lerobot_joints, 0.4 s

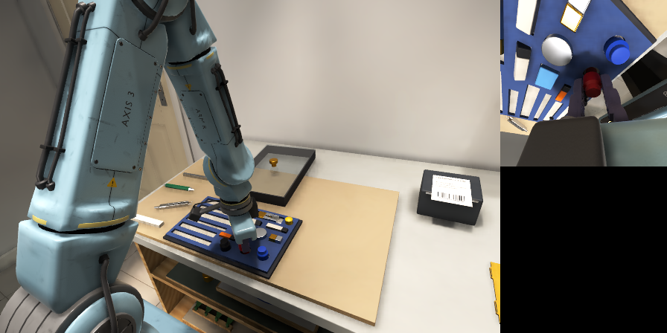R joints -2 28 0 139 -4 14 42, 391 9 53, 0 0 -100, -69 -72 0, 23. Torso joints 502. Base. Camera 16 -303 499, 72 50 -48, 51 -85 -12
{"j1.pos": -1.8, "j2.pos": 28.2, "j3.pos": -0.1, "j4.pos": 139.5, "j5.pos": -4.0, "j6.pos": 14.5, "j7.pos": 42.3, "grip.pos": 32, "t1.pos": 501.9, "forward.pos": 0.0, "left.pos": 0.0, "turn_left.pos": 0.0}

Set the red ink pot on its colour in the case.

{"j1.pos": -1.6, "j2.pos": 29.7, "j3.pos": -0.1, "j4.pos": 139.4, "j5.pos": -3.6, "j6.pos": 12.8, "j7.pos": 42.6, "grip.pos": 0, "t1.pos": 501.9, "forward.pos": 0.0, "left.pos": 0.0, "turn_left.pos": 0.0}
